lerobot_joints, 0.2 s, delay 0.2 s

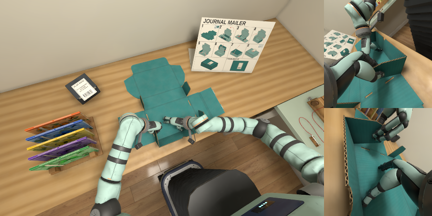R joints 49 23 -55 97 49 -75 53, 477 32 11, 3 2 -100, 77 63 4, 81, tips 12 -14 100, 18 89 104, 2 95 104. L joints 49 45 -39 89 119 -92 -23, 473 140 66, -10 -1 -99, 1 100 -1, 0, tips 13 -33 104, 18 -41 105, 7 -43 105. Torso joints 247. Base. Camera 345 229 774, 30 -22 -93, -41 -91 9
{"right_j1.pos": 49.0, "right_j2.pos": 23.2, "right_j3.pos": -55.4, "right_j4.pos": 96.6, "right_j5.pos": 48.6, "right_j6.pos": -75.2, "right_j7.pos": 53.2, "right_grip.pos": 100, "right_thumb_x.pos": 11.8, "right_thumb_y.pos": -13.7, "right_thumb_z.pos": 100.1, "right_index_x.pos": 17.8, "right_index_y.pos": 89.3, "right_index_z.pos": 104.2, "right_middle_x.pos": 2.4, "right_middle_y.pos": 95.3, "right_middle_z.pos": 104.3, "left_j1.pos": 49.4, "left_j2.pos": 44.6, "left_j3.pos": -39.1, "left_j4.pos": 88.8, "left_j5.pos": 119.4, "left_j6.pos": -91.6, "left_j7.pos": -22.9, "left_grip.pos": 0, "left_thumb_x.pos": 12.7, "left_thumb_y.pos": -32.8, "left_thumb_z.pos": 103.5, "left_index_x.pos": 18.4, "left_index_y.pos": -41.2, "left_index_z.pos": 105.2, "left_middle_x.pos": 7.4, "left_middle_y.pos": -43.1, "left_middle_z.pos": 105.2, "t1.pos": 246.6, "forward.pos": 0.0, "left.pos": 0.0, "turn_left.pos": 0.0}

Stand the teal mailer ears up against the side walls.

{"right_j1.pos": 49.2, "right_j2.pos": 23.1, "right_j3.pos": -55.7, "right_j4.pos": 96.1, "right_j5.pos": 49.7, "right_j6.pos": -75.7, "right_j7.pos": 53.0, "right_grip.pos": 97, "right_thumb_x.pos": 12.9, "right_thumb_y.pos": -14.5, "right_thumb_z.pos": 100.0, "right_index_x.pos": 17.8, "right_index_y.pos": 89.0, "right_index_z.pos": 104.3, "right_middle_x.pos": 5.2, "right_middle_y.pos": 82.0, "right_middle_z.pos": 106.3, "left_j1.pos": 50.7, "left_j2.pos": 39.7, "left_j3.pos": -40.2, "left_j4.pos": 77.6, "left_j5.pos": 119.0, "left_j6.pos": -92.4, "left_j7.pos": -29.0, "left_grip.pos": 0, "left_thumb_x.pos": 16.7, "left_thumb_y.pos": -58.5, "left_thumb_z.pos": 90.3, "left_index_x.pos": 14.9, "left_index_y.pos": -21.8, "left_index_z.pos": 94.4, "left_middle_x.pos": 4.4, "left_middle_y.pos": -32.1, "left_middle_z.pos": 99.2, "t1.pos": 245.7, "forward.pos": 0.0, "left.pos": -0.1, "turn_left.pos": 0.0}
